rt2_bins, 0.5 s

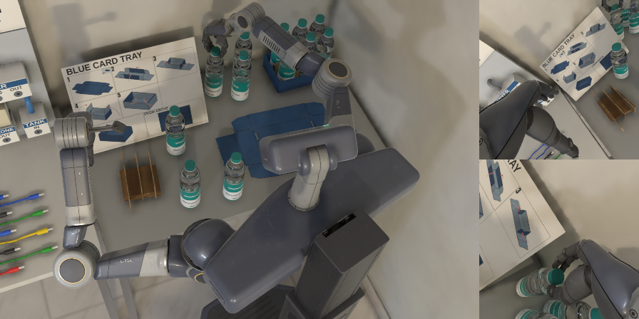R 724 -257 214, 0 0 -100, 96 27 0, 28, tips 15 20 124, 24 63 126, 6 64 125, -10 43 56, -22 42 51. L 529 279 353, 0 0 -100, -91 42 0, 96, tips 15 12 123, 21 -106 124, 4 -106 125, -13 -107 122, -28 -104 102. Base. Camera -351 548 1635, 41 -37 -84, -59 -81 7

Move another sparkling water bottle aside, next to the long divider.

0 93 163 163 128 128 142 141 128 128 128 128 137 128 128 136 128 128 127 133 128 126 133 127 150 128 128 128 128 0 128 128 128 128 128 128 128 128 128 128 128 128 128 128 128 128 128 128
